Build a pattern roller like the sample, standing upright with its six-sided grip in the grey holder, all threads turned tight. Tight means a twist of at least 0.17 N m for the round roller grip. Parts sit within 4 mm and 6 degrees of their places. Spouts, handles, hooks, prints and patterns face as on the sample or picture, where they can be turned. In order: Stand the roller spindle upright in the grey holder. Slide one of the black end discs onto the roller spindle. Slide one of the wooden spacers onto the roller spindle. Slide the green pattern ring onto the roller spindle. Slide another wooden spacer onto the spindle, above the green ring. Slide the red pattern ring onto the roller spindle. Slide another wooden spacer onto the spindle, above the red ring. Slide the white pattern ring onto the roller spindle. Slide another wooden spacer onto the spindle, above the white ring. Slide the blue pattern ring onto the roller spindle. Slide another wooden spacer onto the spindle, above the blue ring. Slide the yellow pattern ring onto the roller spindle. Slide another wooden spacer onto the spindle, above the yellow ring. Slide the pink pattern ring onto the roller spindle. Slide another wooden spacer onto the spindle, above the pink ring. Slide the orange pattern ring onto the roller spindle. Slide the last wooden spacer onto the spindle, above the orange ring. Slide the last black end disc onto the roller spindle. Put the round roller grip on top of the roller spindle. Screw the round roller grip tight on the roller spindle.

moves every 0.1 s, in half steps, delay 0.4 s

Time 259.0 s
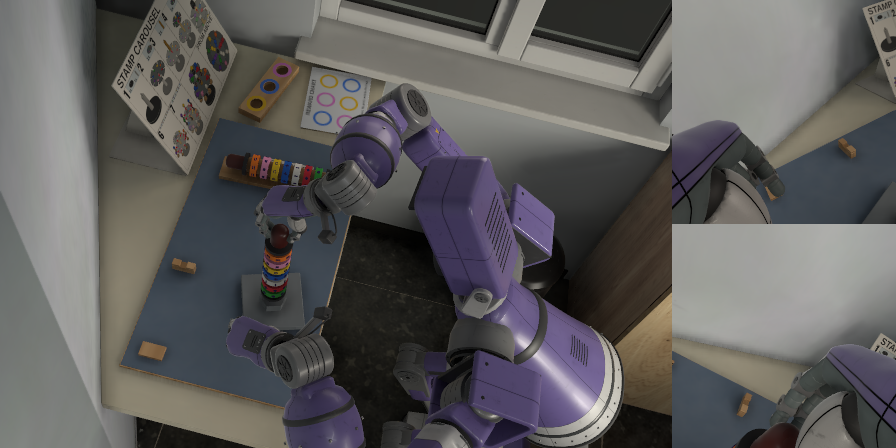C558 R507809437500600500412500548027t515526624i523568625m506568625r490543555e560783489 L500822391512594532594500465038t515489624i515417625m506456574r490460566e546816310

R500500500500438500500t500498500i500502500m500502500
R500500500500402500500t500498500i500502500m500502500e514534577
R500500502500386500500t500498500m500501500r500499502
R502500502500382500500i500501500r500499505
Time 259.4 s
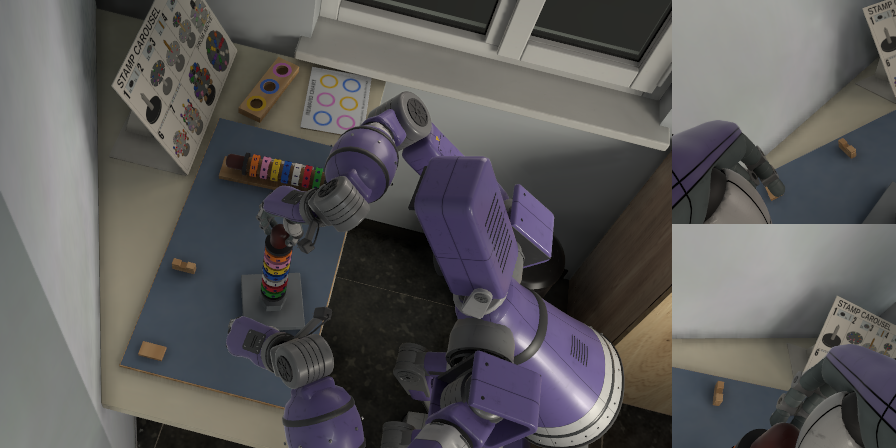C558 R507809437500600500422500562030t514524624i524569625m506570625r490543555e560782487 L500822391512594532594500465038t515489624i515417625m506456574r490460566e546816310

R500502500498380500500r500498508e500564557
R500500500498380500500r500498506
R500498502498382500500m501500500r500499505
R498500502498388500500t501503500i500498500m501498500r500500503
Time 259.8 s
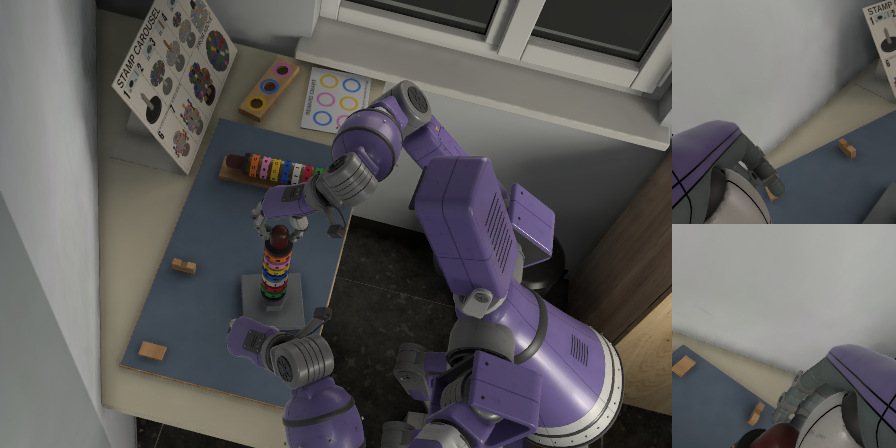C558 R507809437500600501400500500034t514522624i524571625m506572625r490542557e562791502 L500822392512594532594500465038t515489624i515417625m506456574r490460566e546816309

R498502500498414502500t501508500i500492500m500492500
R500502498500452502500t501502500i500499500m500499500
R502500500500488500500t501506499i500498499m500498499r500500499
R500500500500518500500t500513497i499497499m500497498r500500497
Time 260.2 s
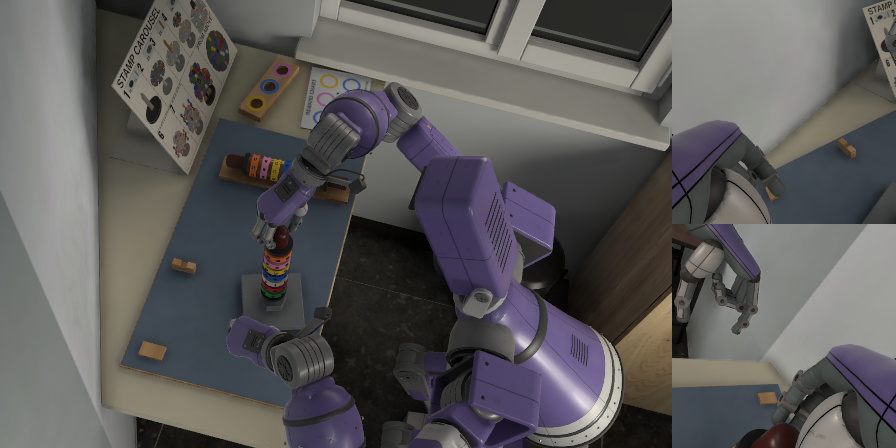C558 R507809438501600500433501426035t514522624i524572625m506572625r490540564e558803505 L500822391512594532594500465038t515489624i515417625m506456574r490460566e546816310

R498500500500544500500t500516495i499493498m500493497e519480516
R500500500502558500500t501514496r500500497
R500500500500566500500t501515496i499491498m500491497r500500497
R500498500500568500500
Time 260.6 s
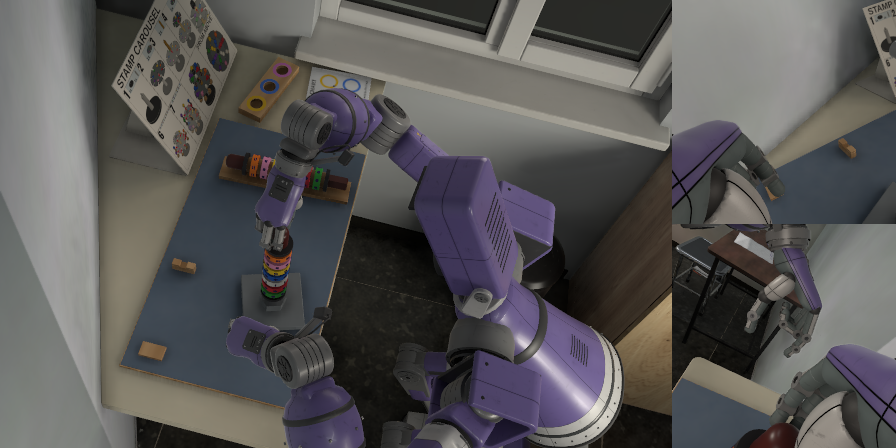C558 R507809437500600499456500410029t516525624i524569625m506569625r490540565e556805503 L500822391512594532594500465038t515489624i515417625m506456574r490460566e546816310

R500498500500568500500r500500497
R500500500500568500500m499492498
R500500500500568500500i499493498r500501497e512460484
R500500500500570500500
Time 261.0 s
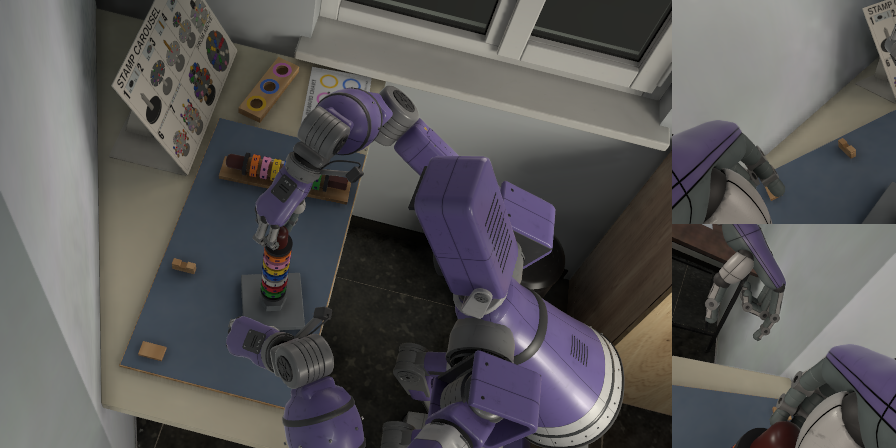C558 R507809437500600500424500435027t515527624i524568625m507569624r490540561e560800506 L500822391512594532594500465038t515489624i515417625m506456574r490460566e546816310

R500500498500568500500
R500500498500568500500t502516496r500501499
R500500500500568500500
R500500500500568500500e496464452
